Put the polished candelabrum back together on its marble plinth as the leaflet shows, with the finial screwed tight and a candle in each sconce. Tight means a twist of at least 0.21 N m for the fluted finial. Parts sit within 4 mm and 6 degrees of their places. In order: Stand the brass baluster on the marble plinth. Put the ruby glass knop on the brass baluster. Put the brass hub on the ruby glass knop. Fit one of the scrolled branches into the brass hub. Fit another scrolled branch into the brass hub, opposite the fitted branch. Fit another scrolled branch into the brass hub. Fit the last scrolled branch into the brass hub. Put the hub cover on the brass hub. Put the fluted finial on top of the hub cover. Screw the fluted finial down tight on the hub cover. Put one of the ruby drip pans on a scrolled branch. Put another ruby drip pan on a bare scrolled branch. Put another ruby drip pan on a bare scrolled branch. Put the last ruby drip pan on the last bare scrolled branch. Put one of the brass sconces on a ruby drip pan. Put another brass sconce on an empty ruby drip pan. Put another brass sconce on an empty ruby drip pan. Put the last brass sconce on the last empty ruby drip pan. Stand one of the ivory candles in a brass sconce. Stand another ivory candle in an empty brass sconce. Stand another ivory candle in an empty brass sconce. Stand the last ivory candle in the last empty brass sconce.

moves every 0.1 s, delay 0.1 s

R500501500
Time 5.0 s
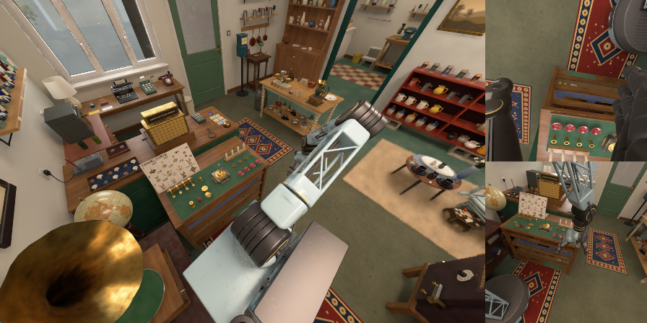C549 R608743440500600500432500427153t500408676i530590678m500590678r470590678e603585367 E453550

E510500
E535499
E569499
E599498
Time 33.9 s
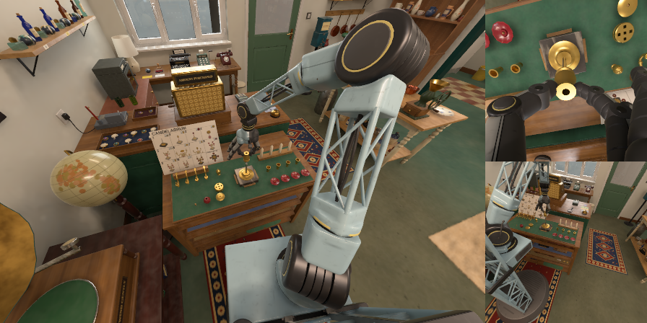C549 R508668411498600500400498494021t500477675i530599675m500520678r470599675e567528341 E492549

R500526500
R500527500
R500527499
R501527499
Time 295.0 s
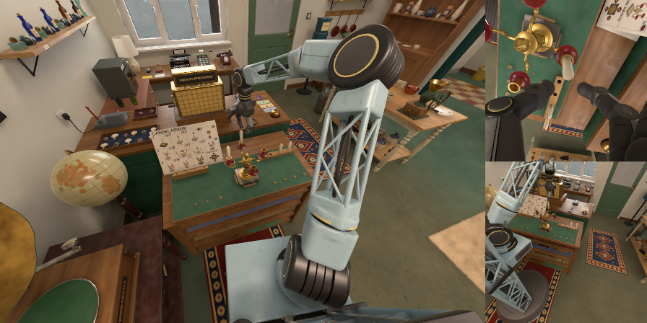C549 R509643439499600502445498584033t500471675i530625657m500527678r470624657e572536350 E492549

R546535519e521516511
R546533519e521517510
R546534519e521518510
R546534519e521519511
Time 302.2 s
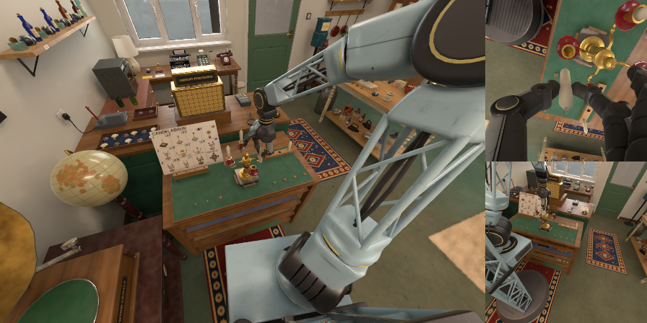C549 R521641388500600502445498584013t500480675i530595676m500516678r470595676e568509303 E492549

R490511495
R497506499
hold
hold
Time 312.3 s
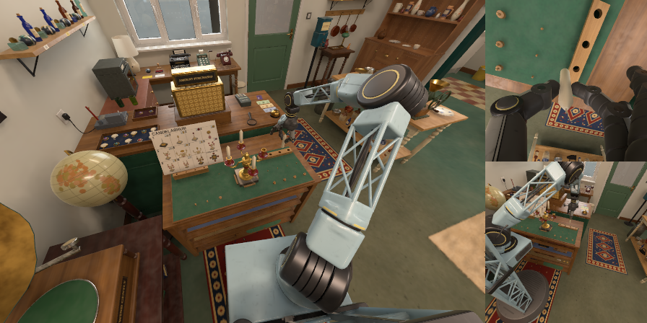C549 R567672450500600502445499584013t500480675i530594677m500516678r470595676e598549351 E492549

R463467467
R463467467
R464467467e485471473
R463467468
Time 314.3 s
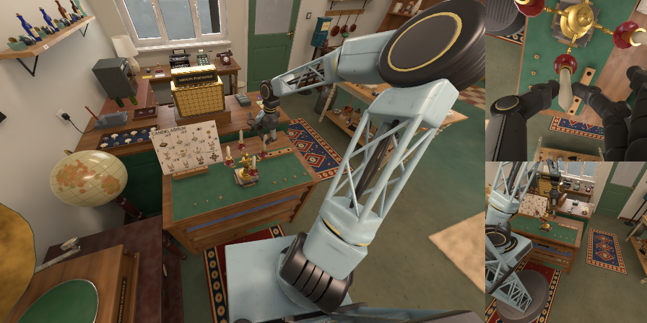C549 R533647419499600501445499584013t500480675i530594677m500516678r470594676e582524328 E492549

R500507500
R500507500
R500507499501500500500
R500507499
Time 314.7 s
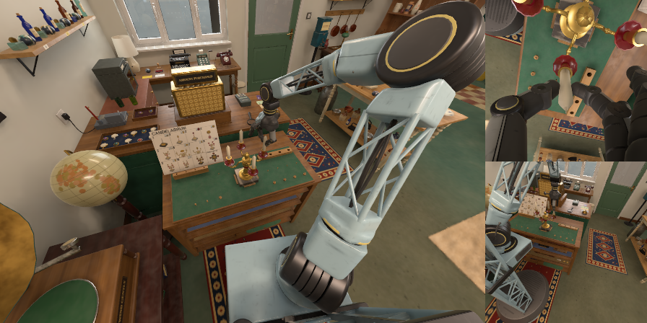C549 R533649419499600501445498584013t500480675i530594677m500516678r470594676e582524329 E492549

R500506499
R500506500
R500507500
R500506499
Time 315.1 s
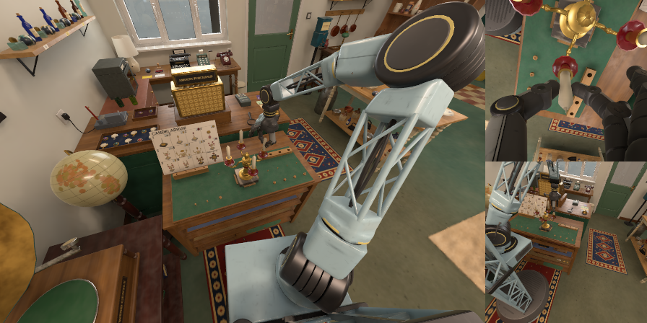C549 R533652418499600502445498584013t500480675i530594677m500516678r470594676e582525330 E492549

R500504499
R500502500
hold
hold
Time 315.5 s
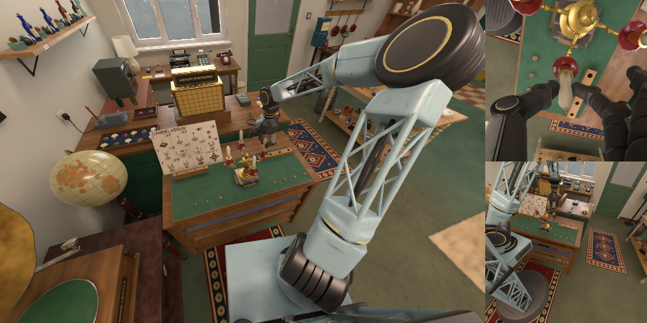C549 R533653418499600502445498584013t500480675i530594677m500516678r470594676e582525331 E492549

hold
Rt500508497m500487495
R500501500t500503499m500496499
Rt500499500m500501500
hold
Rt500499500
Rt500499500m500501500
Rt500497500m500503500
Rt500492500i500510495m500508500r500510495
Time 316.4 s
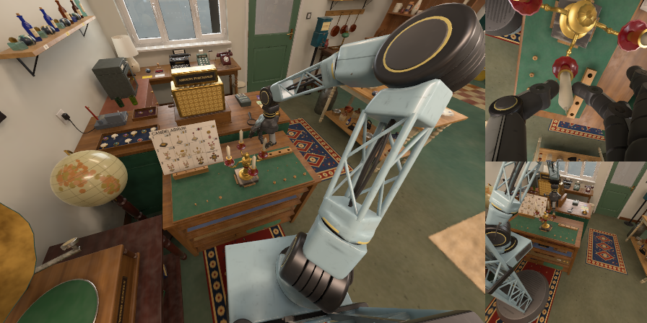C549 R533652418499600502445498584019t500477676i530594677m500519678r470594676e582525331 E492549

Ri500517491m500508500r500519489
Rt500495500i500523486r500520488
R500499500r500518488
R500491500i500511492r500513491
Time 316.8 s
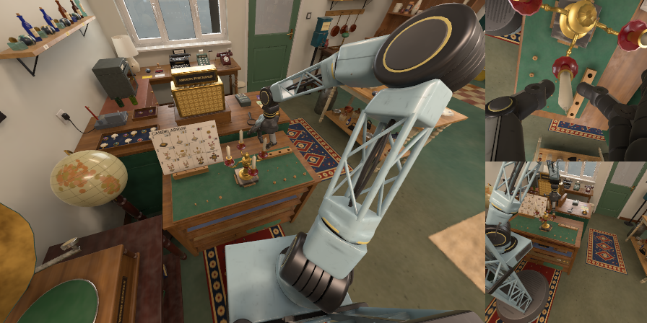C549 R533652418499600502445498584033t500471676i530617664m500527678r470616664e582525330 E492549

R500481500i500506494r500508494
R500469499i500505496r500504497
R502460499i500505496e498488479
R508457498r500501499
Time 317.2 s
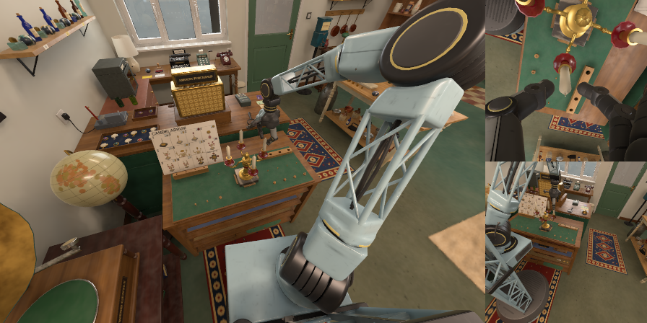C549 R533640418499600502445498584034t500470676i530621660m500527678r470624658e581521324 E492549

R518459497
R530467493
R540473490i500501499r500502498
R546478490
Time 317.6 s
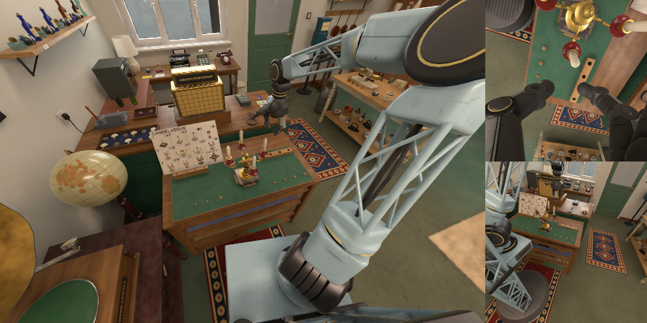C549 R545624416499600502445497584034t500470676i530624657m500527678r470623658e581515312 E492549

R543481491499500500500e506493476
R532487493
R522492495
R510497498
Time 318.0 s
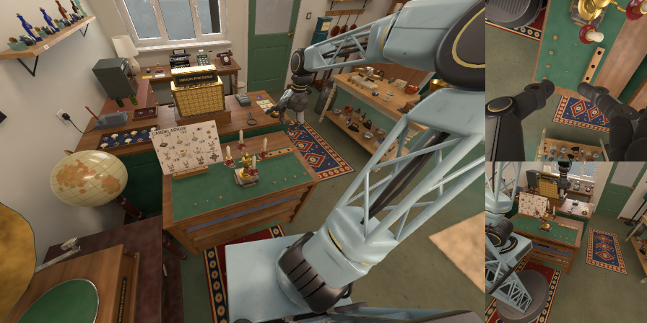C549 R559618412498600502445497584034t500470676i530625657m500527678r470623659e582513304 E492549

hold
hold
hold
hold
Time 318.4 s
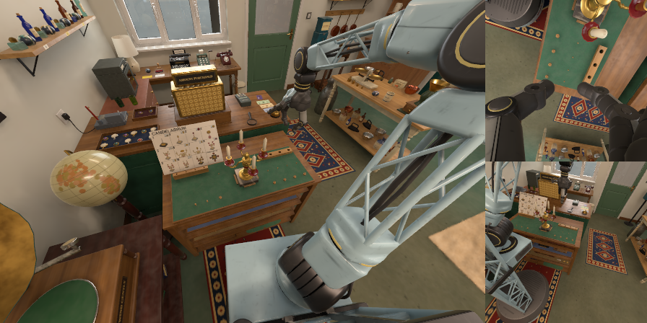C549 R560617412499600502445498584034t500470676i530625657m500527678r470623659e583513304 E492549

hold
hold
hold
hold
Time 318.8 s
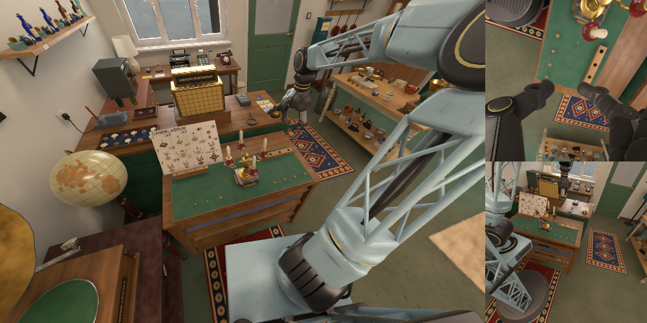C549 R560617412499600502445498584034t500470676i530625657m500527678r470623659e583513304 E492549

hold
hold
hold
hold
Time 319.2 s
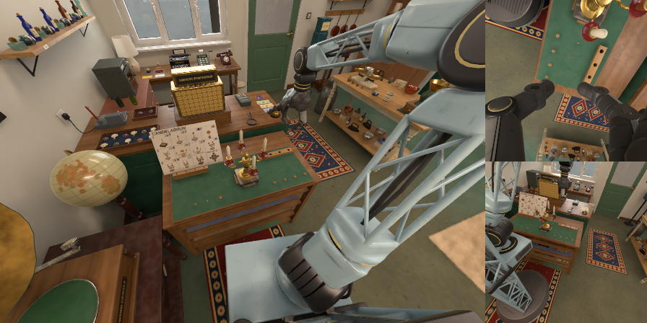C549 R560618412499600502445498584034t500470676i530625657m500527678r470623659e583513304 E492549

done
